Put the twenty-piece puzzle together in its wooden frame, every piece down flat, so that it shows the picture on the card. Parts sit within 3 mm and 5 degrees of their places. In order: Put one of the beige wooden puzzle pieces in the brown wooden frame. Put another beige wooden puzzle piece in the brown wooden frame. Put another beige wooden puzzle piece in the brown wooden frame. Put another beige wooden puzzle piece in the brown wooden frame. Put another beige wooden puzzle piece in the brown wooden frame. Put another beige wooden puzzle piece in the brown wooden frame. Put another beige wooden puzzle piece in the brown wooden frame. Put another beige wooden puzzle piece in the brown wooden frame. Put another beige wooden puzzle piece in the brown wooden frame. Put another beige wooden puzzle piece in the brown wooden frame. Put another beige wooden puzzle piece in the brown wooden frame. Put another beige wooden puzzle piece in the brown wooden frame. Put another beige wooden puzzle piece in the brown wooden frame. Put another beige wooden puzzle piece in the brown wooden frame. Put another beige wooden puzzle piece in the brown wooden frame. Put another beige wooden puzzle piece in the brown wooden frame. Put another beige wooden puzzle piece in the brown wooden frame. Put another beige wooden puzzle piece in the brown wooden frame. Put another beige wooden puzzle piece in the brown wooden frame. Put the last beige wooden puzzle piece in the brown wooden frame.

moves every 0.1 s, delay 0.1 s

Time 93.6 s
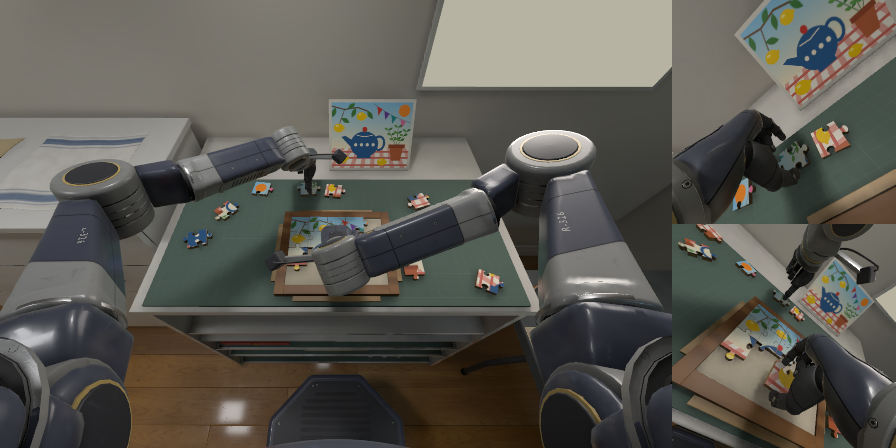C554 R494635321500600502498498600028t515517624i515576625m506543569r490541561l478540555e566565316 L481639389500600503493503400032t515485624i515421626m506456574r490460566l479461559e419572311 E500554

R465505493500495501500e468507501 L500501500
R475506494501497501500e478506500
R484506496501498501500
R490504498 L501499498
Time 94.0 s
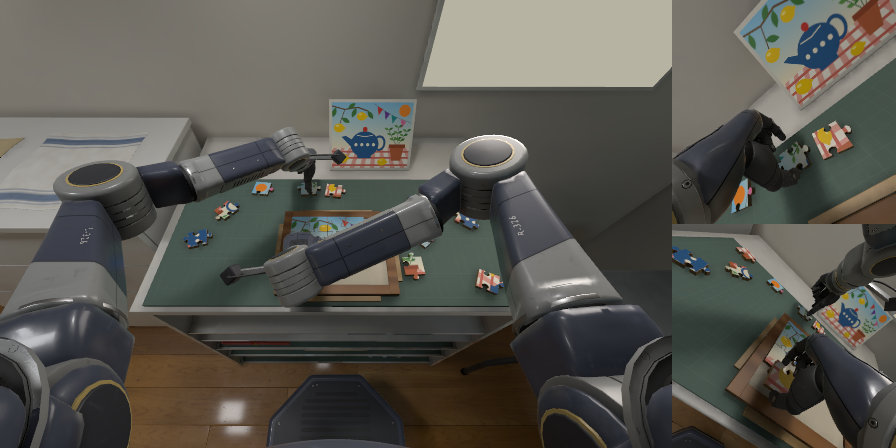C554 R477637319500600502491498600028t515517624i515576625m506543569r490541561l478540555e551567317 L481639390500600503493503400032t515485624i515421626m506456574r490460566l479461559e419572312 E500554

R495503498500499500500
R498502498
R500501499
R500501499
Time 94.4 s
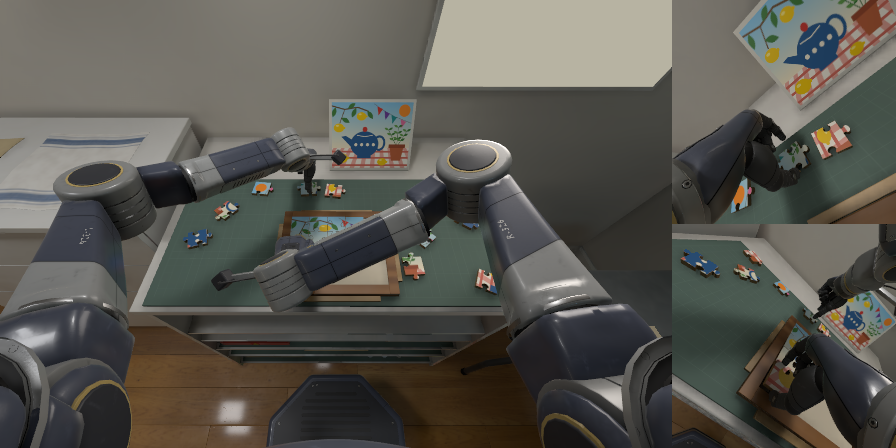C554 R474639318500600503489497599028t515517624i515576625m506543569r490541561l478540555e548569317 L481639389500600503493503400032t515485624i515421626m506456574r490460566l479461559e419572312 E500554

R501500499
hold
Rt501505500i500496500
hold
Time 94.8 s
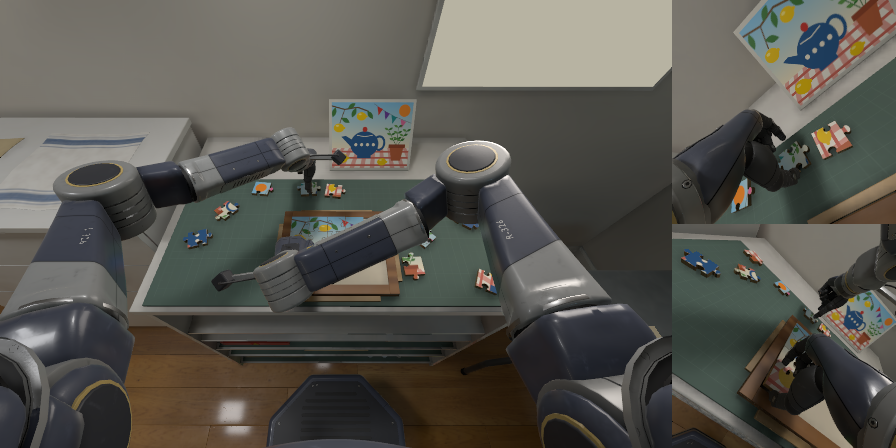C554 R474639318500600503489497599028t515517624i515576625m506543569r490541561l478540555e548569317 L481639389500600503493503400032t515485624i515421626m506456574r490460566l479461559e419572312 E500554

hold
hold
hold
R501500499 L502499499
R502500499
